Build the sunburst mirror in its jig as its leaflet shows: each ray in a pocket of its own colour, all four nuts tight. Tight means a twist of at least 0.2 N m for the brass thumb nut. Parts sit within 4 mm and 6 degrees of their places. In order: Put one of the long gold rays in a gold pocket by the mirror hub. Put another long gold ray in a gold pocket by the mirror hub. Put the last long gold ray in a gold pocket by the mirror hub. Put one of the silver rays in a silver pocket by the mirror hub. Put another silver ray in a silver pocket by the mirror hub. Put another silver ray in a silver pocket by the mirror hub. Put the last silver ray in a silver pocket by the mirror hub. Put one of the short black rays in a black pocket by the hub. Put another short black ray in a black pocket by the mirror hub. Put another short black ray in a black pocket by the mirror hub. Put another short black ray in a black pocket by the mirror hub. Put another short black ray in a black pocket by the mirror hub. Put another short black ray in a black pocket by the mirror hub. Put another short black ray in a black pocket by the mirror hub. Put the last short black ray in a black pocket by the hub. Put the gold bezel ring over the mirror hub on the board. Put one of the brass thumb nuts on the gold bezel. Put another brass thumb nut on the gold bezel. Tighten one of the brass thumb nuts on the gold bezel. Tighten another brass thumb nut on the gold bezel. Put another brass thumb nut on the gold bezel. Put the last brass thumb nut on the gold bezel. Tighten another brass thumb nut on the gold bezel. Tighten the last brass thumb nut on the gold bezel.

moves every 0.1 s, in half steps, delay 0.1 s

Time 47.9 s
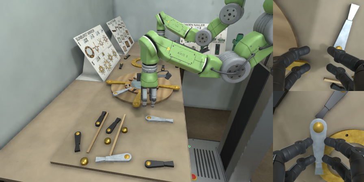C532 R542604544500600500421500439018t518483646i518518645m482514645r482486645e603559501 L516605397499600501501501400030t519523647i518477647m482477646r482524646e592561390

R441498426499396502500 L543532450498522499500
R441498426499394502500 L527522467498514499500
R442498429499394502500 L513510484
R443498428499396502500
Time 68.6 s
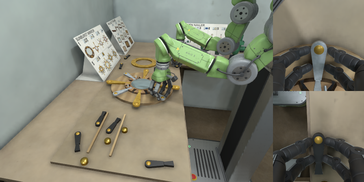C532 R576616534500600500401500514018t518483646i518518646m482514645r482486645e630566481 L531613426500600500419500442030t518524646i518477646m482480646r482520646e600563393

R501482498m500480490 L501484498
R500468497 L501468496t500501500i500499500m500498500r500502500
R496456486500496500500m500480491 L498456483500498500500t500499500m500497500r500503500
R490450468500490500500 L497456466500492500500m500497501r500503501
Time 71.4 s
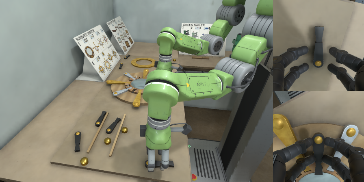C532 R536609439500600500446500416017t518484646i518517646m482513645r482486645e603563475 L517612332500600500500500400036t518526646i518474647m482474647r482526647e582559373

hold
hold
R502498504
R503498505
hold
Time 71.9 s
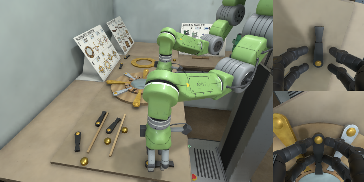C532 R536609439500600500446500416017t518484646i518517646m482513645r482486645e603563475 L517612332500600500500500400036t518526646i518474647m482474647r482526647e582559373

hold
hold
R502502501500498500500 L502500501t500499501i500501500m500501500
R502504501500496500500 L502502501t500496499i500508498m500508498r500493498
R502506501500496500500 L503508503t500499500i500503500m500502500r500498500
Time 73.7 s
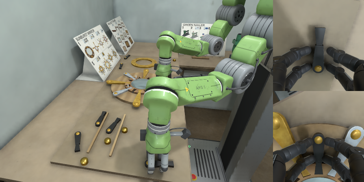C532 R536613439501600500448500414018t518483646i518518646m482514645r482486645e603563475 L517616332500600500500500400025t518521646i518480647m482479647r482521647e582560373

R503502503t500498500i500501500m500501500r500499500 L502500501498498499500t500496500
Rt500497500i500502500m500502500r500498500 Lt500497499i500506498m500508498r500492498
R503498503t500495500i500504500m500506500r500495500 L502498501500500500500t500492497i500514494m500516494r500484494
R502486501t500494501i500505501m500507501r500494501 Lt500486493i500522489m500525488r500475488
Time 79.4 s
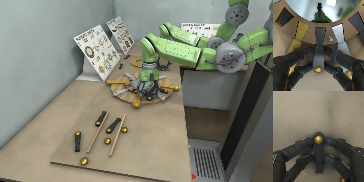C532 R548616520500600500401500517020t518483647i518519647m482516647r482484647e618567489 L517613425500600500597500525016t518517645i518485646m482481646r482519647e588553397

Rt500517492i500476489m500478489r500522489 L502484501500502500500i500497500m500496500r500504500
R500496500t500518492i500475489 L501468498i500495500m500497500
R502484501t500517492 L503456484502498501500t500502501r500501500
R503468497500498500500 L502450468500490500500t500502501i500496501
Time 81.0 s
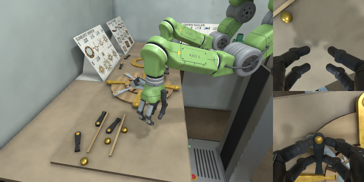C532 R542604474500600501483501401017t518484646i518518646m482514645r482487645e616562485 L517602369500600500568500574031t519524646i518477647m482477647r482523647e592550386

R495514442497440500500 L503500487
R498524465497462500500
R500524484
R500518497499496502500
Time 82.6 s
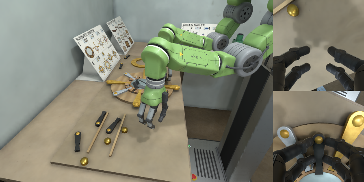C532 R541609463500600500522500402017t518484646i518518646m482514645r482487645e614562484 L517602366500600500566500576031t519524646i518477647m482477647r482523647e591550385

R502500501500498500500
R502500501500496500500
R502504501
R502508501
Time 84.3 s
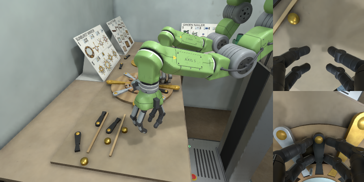C532 R541613464500600500525500403021t519483646i518520646m482516646r482485646e614563484 L511604361500600500589500546031t519524646i518477647m482477647r482523647e584551382

R502486501t500496500i500503500m500503500r500497500e498498499 L451498455499590502500
R500470503500504500500e494498498 L458496460499580502500e470502486
R493456512500514500500i500501500m500504500r500496500 L471496472499558502500
R480454525500528500500r500496500 L483496483499536502500
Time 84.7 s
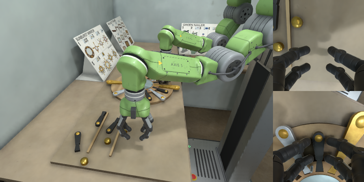C532 R540610464500600500523500403027t519479646i518522646m482519646r482482646e614563483 L500604351500600500599500484031t519524646i518477647m482477647r482523647e572551377

R461470545500548500500t500499500 L494496492500518500500
R444488563500568500500m500502501r500498501
R428498578500586500500
R417500590500598500500
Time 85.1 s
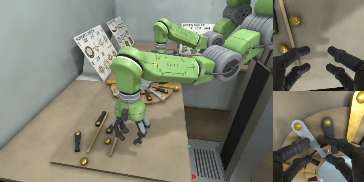C532 R533604472500600500490500400029t519478646i518522646m482522646r482478646e606561484 L498604349500600501594500467031t519524646i518477647m482477647r482523647e569550375

R413498594502602501500
R415498596502604501500
R415496596502604501500
R417496592502602501500
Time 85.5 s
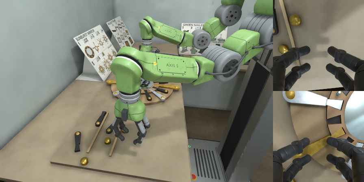C532 R515604491501600500427500432029t519477646i518522646m482523647r482478647e590558488 L497604349500600500594500467031t519524646i518477647m482477647r482523647e570550375

R427498580503590503500
R441498566502574504500
R461498545500550503500
R477498528500530503500
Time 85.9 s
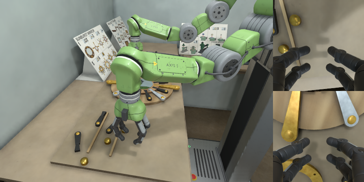C532 R499604508501600500400501491029t519477646i518522646m482523647r482478647e574551495 L497604349500600500594500467031t519524646i518477647m482477647r482523647e570550375

R490498512500514503500
hold
R503498500502500501500
R503498500
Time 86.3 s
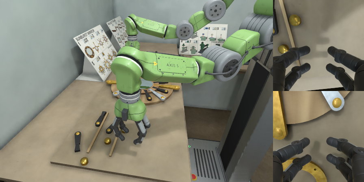C532 R495604512500600499400500505029t519477646i518522646m482523647r482478647e571549497 L498604349500600500594500467031t519524646i518477647m482477647r482523647e570550375

L502500501
hold
hold
B503497500
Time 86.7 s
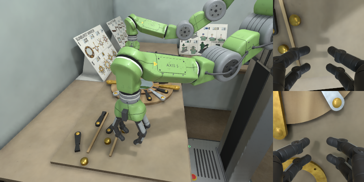C532 R495604512500600500400500505029t519477646i518522646m482523647r482478647e571549497 L498604349500600500594500467031t519524646i518477647m482477647r482523647e570550375

B511491500
B524481500
B535473501
B541468501
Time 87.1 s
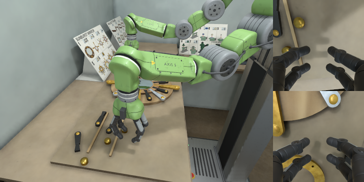C532 R493603515500600501400500505029t519477646i518522646m482523647r482478647e567549501 L495604352500600501594501467031t519524646i518477647m482477647r482523647e566550380

B542467500
B538470500
B530477501
B517486501
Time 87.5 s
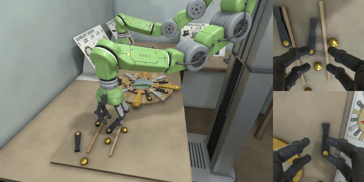C532 R476605533501600500400501505029t519477646i518522646m482523647r482478647e552549517 L478604370501600500594499467031t519524646i518477647m482477647r482523647e551550395

hold
hold
hold
hold
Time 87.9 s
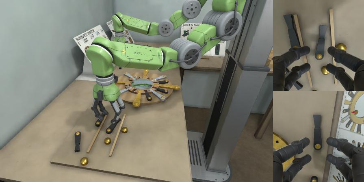C532 R474604536500600500400500505029t519477646i518522646m482523647r482478647e550549521 L476604373500600500595500468031t519524646i518477647m482477647r482523647e548550400

hold
hold
hold
hold
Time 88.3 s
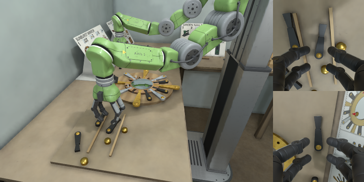C532 R473604536500600500400500504029t519477646i518522646m482523647r482478647e549549521 L476604373500600500595500467031t519524646i518477647m482477647r482523647e548550399

hold
hold
R503504500 L502504501
R499514502 L499514502
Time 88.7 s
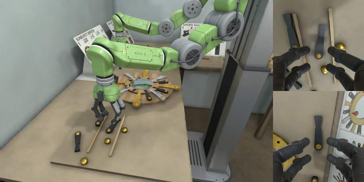C532 R474604536500600500400500505029t519477646i518522646m482523647r482478647e549549521 L476604373500600500595500468031t519524646i518477647m482477647r482523647e548550399

R499526502 L499524502
R500532500 L502532501
R503530500 L503528500
R504518501 L503518500
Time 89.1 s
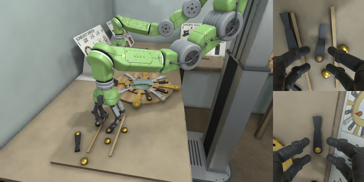C532 R473609536501600500400501505029t519477646i518522646m482523647r482478647e549549521 L476609373501600500595499467031t519524646i518477647m482477647r482523647e548551399

R504508501
hold
L502498501
hold
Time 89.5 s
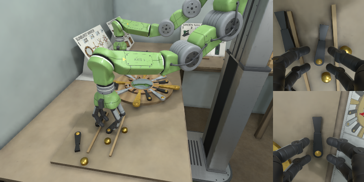C532 R473611536500600500400500505029t519477646i518522646m482523647r482478647e549550521 L476611373500600500595500467031t519524646i518477647m482477647r482523647e548552399

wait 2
R503504500
R504512501
R504518501
R504518501
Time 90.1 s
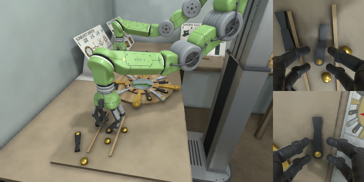C532 R473613536500600500400500504029t519477646i518522646m482523647r482478647e549550521 L476611373500600500595500467031t519524646i518477647m482477647r482523647e548552399

R503514500
R503508500
hold
hold
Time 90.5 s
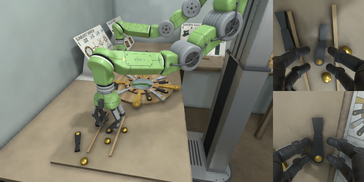C532 R473616536500600500400500504029t519477646i518522646m482523647r482478647e549550521 L476611373500600500595500467031t519524646i518477647m482477647r482523647e548552399

hold
Rt500502501i500498501m500496500r500503500
R502500501t500504501i500496501m500494500r500505500
Rt500505500i500496500r500505500
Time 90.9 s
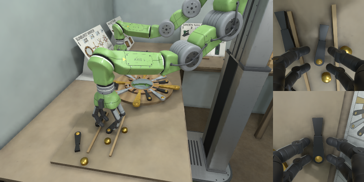C532 R473616536500600500400500505027t519478647i518522647m482521647r482479647e550550521 L476611373500600500595500467031t519524646i518477647m482477647r482523647e548552399

R503500500500498500500t500506500i500494500m500495500r500505500
R504500501t500503498i500495498m500495498r500505498
R504500501500500500500t500507497i500489496m500487495r500513495
Rt500510495i500485493m500481492r500518492
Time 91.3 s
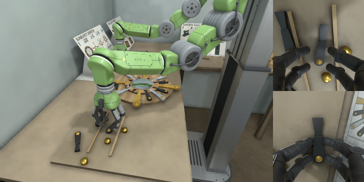C532 R473616536500600500400500504015t519484646i518516646m482518647r482482647e550550521 L476611373500600500595500467031t519524646i518477647m482477647r482523647e548552399

R502496501t500513494i500481491m500476489r500523489
R502482501t500514494i500480491m500475489r500525489
R501466498499502502500m500475488r500525488
R511454486500500500500
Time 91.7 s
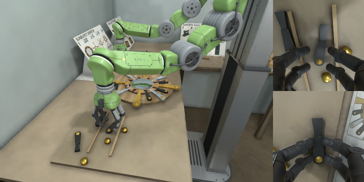C532 R473614536500600500400500504011t519486645i518514645m482517646r482483646e550550521 L476611373500600500595500467031t519524646i518477647m482477647r482523647e548552399

R522450469500496500500
R535456444500490500500
R549468421498488499500
R561484403500484497500
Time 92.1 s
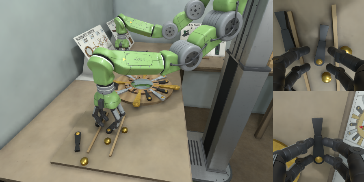C532 R478605527499600500400499500011t519486645i518514645m482517646r482483646e554553518 L476611373500600500595500468031t519524646i518477647m482477647r482523647e548552399

R568496391500482497500
R575502383500480497500
R573500384498480499500
R565500398498484499500
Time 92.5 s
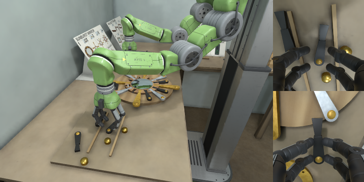C532 R492604504499600501401500487011t519486645i518514645m482517646r482483646e566559510 L476611373500600500595500468031t519524646i518477647m482477647r482523647e548552399

R554504418498486499500
R537514442498490499500
R522526466498494499500
R511526486
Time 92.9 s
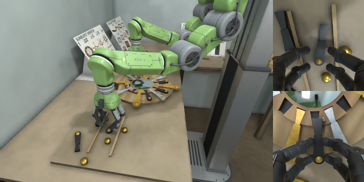C532 R501605489499600500402499479011t519486645i518514645m482517646r482483646e574562505 L476611373500600500595500467031t519524646i518477647m482477647r482523647e548552399

R505518497
R503508500
hold
hold
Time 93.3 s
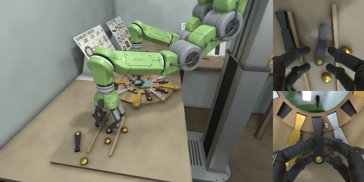C532 R502609487500600500402500478011t519486645i518514645m482517646r482483646e576563505 L476611373500600500595500467031t519524646i518477647m482477647r482523647e548552399

R503500503 L503504503
R503504503 L503512503t500499500
R503506503 L503518503
R503508503 L502518501
R502512501 L502514501
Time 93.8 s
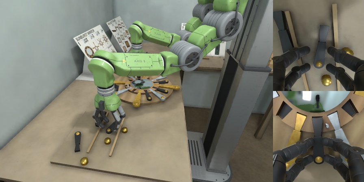C532 R502610488500600500402500478011t519486645i518514645m482517646r482483646e576563505 L476614373500600500595500468030t519523646i518477647m482477647r482523647e548553400

R502512501 L503508503
R502510501
R503508503
hold
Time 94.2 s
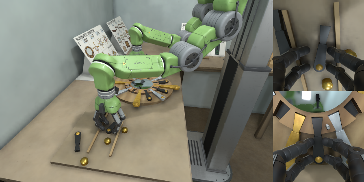C532 R502612488500600500402500478011t519486645i518513645m482517646r482483646e577564505 L476616373500600500595500467030t519523646i518477647m482477646r482523646e548553400

hold
R502500501t500510496i500485494m500481492r500519492 L502498501500498500500t500498500i500503500m500502500r500497500
Rt500503499i500495498m500493498r500507498 Lt500496500i500505500m500505500r500495500
R502500501500498500500t500499500i500501500m500501500r500499500 L502498501500498500500
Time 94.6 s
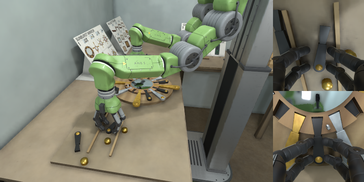C532 R502613488500600500402500478011t519486645i518514645m482517646r482483646e577564505 L476616373500600500595500468029t519522646i518477646m482477646r482522646e548553400

Rt500499500i500501500m500501500r500499500 Lt500496500i500505500m500505500r500495500
Rt500498500i500501500m500501500r500499500 Lt500496500i500504500m500505500r500496500
R503498500t500498500i500502500m500502500r500498500 Lt500498499i500505498m500505498r500495498
R503486500500502500500t500497500i500503500m500504500r500496500 Lt500492496i500513494m500515494r500485494
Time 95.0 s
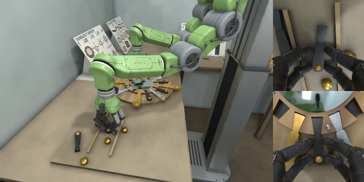C532 R502613488500600500403500477016t519484645i518516645m482519646r482481646e577564505 L476616373500600500595500469018t519517646i518483647m482481647r482518647e548553400

R502470504m500504500r500496500 L503498500t500486494i500521490m500524489r500476489
R499456517500504500500t500497500i500504500m500502500 L503484500t500485493i500520490m500526488r500475488
R493454533500506500500t500497501i500504501 L502466504499502502500i500519491
R488468560500510500500t500497501i500504501 L502452517499508502500t499486494
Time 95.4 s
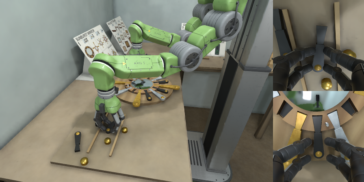C532 R502608489500600500402500479022t519480645i518519645m482523646r482477646e576563505 L476615373500600500595500469012t519515645i518487644m482482646r482516646e548553400

R482488583500516500500m500501501 L502448535500514500500
R477498605498520499500t500498500 L502456561500522500500
R472500619500522500500 L502466584500530500500
R472500624502522501500t500499500i500501500 L504482603501540498500
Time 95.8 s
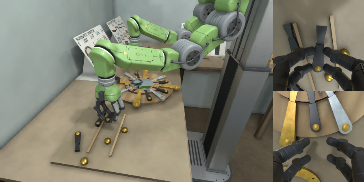C532 R498604505500600500401500489029t519477646i518522646m482524647r482477646e573561509 L476606379499600500592501460012t518515645i518487644m482482646r482516646e550551402

R472500624502522501500 L502492618501546498500
R472496624502524501500 L504500625501548498500
R470496625503524500500 L504500625501548498500
R470498625502524501500e473484527 L503498623502548501500e499508536
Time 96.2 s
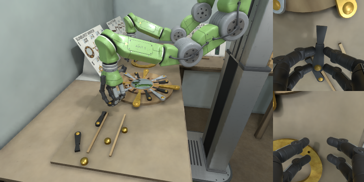C532 R492604531500600499400500506030t519477646i518523646m482524647r482477646e566559517 L476604403500600500575500434012t518515645i518487644m482482646r482516646e553552410

R472500624502524501500e456468554 L503498623502546501500e495506537
R472504624500522500500e452462559 L504500625501546498500e490500538
R470510620502522501500 L502498621501546498500
R475524606502520501500 L502500605503542500500
